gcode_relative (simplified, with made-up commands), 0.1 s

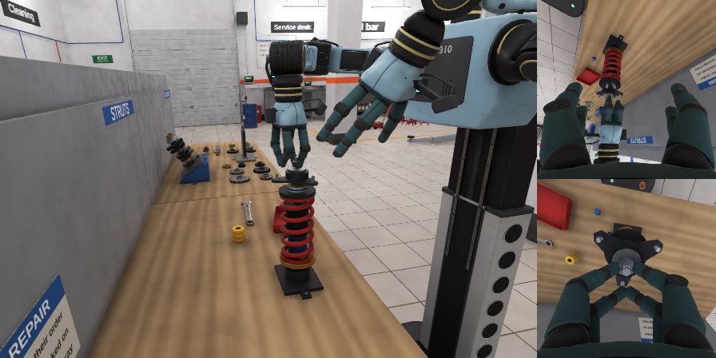R 505 39 1082, 0 0 -100, -13 99 0, 12, tips 19 -14 129, 19 14 130, -19 4 127, -19 -6 127. L 448 235 1171, 26 -46 -85, 86 50 0, 112, tips 19 66 131, 19 -66 131, -19 -66 131, -19 66 131. Base. Camera 696 687 1264, -20 -93 -31, -97 22 -3

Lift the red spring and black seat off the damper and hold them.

T1 G91 G1 X-1.5 Y1.9 Z0.1 A0.1 B0.0 C7.1 S0.0
